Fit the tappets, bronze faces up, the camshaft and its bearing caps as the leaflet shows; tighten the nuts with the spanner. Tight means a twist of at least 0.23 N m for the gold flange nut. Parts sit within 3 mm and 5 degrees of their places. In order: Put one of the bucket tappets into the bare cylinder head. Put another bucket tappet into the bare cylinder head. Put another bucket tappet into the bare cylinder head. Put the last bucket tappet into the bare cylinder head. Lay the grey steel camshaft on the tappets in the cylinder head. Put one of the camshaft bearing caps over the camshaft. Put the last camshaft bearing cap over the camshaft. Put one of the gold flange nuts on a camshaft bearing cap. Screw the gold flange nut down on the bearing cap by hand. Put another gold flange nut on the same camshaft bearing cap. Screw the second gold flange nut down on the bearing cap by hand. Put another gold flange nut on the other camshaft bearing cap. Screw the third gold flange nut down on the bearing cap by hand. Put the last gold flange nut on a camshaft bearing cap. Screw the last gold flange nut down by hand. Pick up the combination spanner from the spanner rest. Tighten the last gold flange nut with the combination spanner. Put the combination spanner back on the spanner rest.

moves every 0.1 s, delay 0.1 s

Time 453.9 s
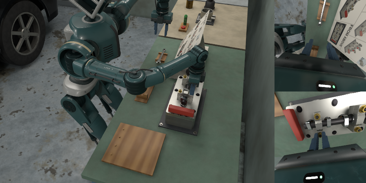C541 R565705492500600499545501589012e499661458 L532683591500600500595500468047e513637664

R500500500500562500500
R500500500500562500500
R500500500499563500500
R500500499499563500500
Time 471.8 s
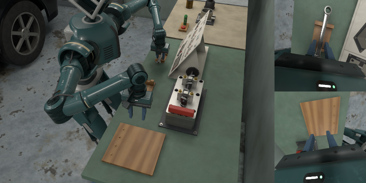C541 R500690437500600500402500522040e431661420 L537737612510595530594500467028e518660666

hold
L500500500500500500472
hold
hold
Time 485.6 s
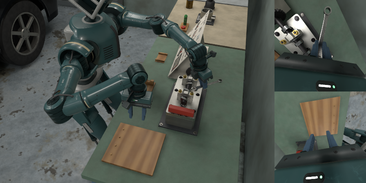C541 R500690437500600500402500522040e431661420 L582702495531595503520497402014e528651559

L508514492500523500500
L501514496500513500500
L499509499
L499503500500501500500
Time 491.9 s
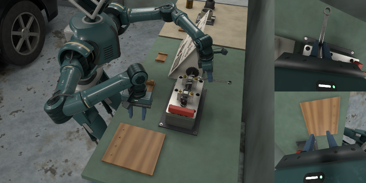C541 R500690437500600500402500522040e431661420 L592707517529595490477497403014e542648589

L497499500
L498500501
L497500501499499500500
L496500501
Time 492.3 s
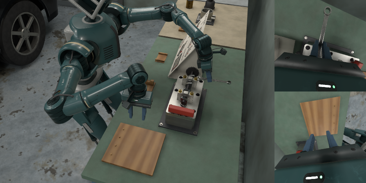C541 R500690437500600500402500522040e431661420 L591707517529595490478496403014e542648590

L498499501500500500500
hold
hold
L498500500
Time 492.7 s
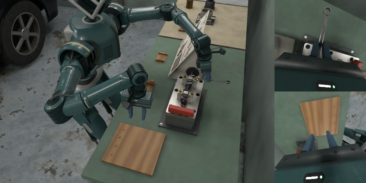C541 R500690437500600500402500522040e431661420 L590707517529595490478496403014e542648590

L496500500
L495500500
L496500499500501500500
L497500497500505500500
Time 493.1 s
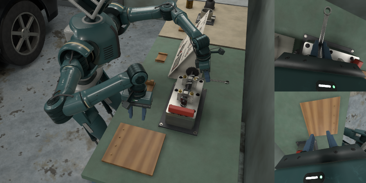C541 R500690437500600500402500522040e431661420 L589707517529595489477496403014e542647591

L498499495500510500500
L498500494500513500500
L498500493500515500500
L497500492500516500500
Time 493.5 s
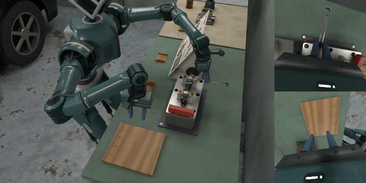C541 R500690437500600500402500522040e431661420 L588707514527595485459497409014e542648591

L497500493499516500500
L497500494499514500500
L497500495500512500500
L498500496500510500500
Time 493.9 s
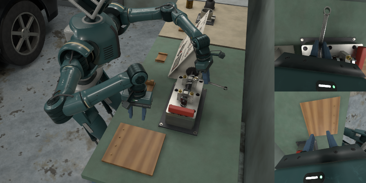C541 R500690437500600500402500522040e431661420 L587707512524595480445496416014e543650592

L498500497500508500500
L499500498
hold
hold
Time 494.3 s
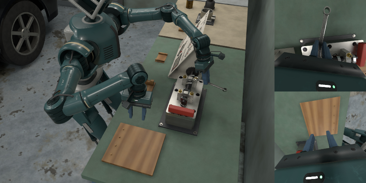C541 R500690437500600500402500522040e431661420 L586707511523595479440497420014e543650591

L503500500500498500500
L508499500499495500500
L513495499499495500500
L514489498499497499500
L496486504500494499500e498485502
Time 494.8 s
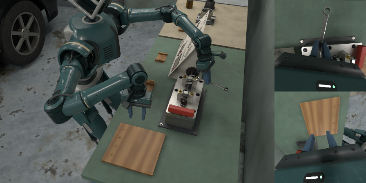C541 R500690437500600500402500522040e431661420 L590705511523595479445496417014e542650589

L476483511500488499500e498476516
L457487520500482500500
L445494525500479501500
L439497528501478501500
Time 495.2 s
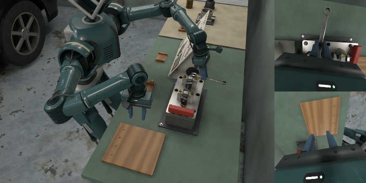C541 R500690437500600500402500522040e431661420 L575700518529595485465496406014e541640599

L437497528501477501500
L437498527500477501500e490475513
L437498527500477501500
L436497528500477501500
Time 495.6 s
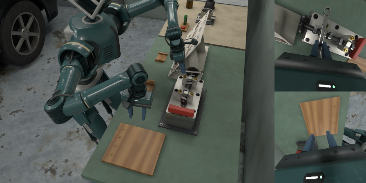C541 R500690437500600500402500522040e431661420 L552699528531595494493496400014e537629605

L437498530501476501500
L443500537501474501500e488480504
L453503546501472501500e488482512
L473506557501472501500e492490528
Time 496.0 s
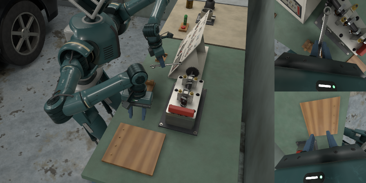C541 R500690437500600500402500522040e431661420 L528699542531595505528496404014e532621608

L492510564501472501500e496500544
L507513567501473501500e497509556
L514514567501475501500e493516561
L517514567501476501500e488521565
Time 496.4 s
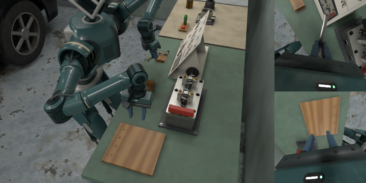C541 R500690437500600500402500522040e431661420 L525703568526595517562497422014e530624630

L518514566502476501500e484528566
L518514566502476501500e480541567
L517516564502477501500e475551564
L514522557501480501500e473550551
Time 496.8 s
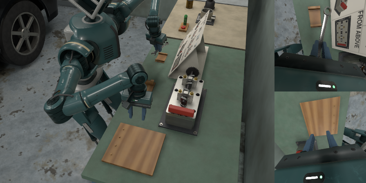C541 R500690437500600500402500522040e431661420 L532709595517595525585499447014e521640657

L512528546501484501500e476544537
L508535529502489500500e488535521
L504541516502494500500e499528506
L502540507e504519500
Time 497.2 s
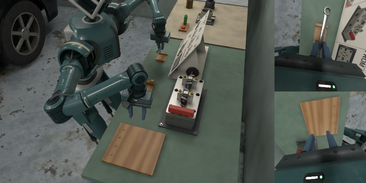C541 R500690437500600500402500522040e431661420 L537724611510595529594500466014e515656667

L501535503e504517499
L500525501e504513497
L500516500
L500510500
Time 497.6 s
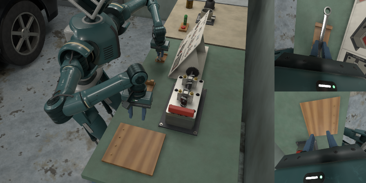C541 R500690437500600500402500522040e431661420 L537735612510595529594500466014e517661667

L500508500
L499505500
hold
L500501500
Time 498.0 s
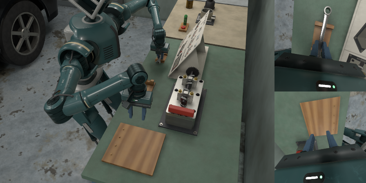C541 R500690437500600500402500522040e431661420 L537737612511595529594500466014e517661666

hold
L500500500
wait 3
L500500500500500500515
hold
hold
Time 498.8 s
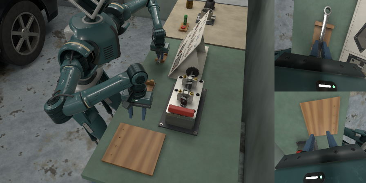C541 R500690437500600500402500522040e431661420 L537737612510595529594500466023e518661666

hold
hold
L500494500
L500487500500499500522
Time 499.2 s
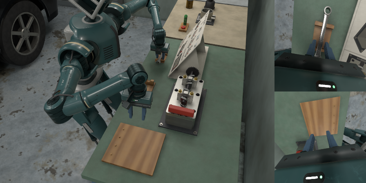C541 R500690437500600500402500522040e431661420 L537736612510595529594500466029e517661666

L500475500
L500465500
L500456500
L500453500
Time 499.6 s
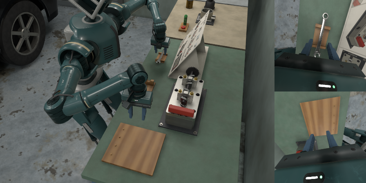C541 R500690437500600500402500522040e431661420 L537723612510595529594500467051e514658669

L500460500
L500472500500500500500
L501486500
L501495500
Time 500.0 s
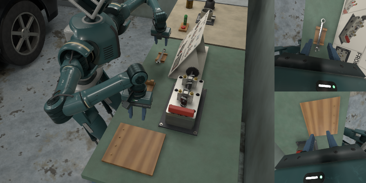C541 R500690437500600500402500522040e431661420 L537710612511595529594500466051e513656669

hold
hold
hold
hold
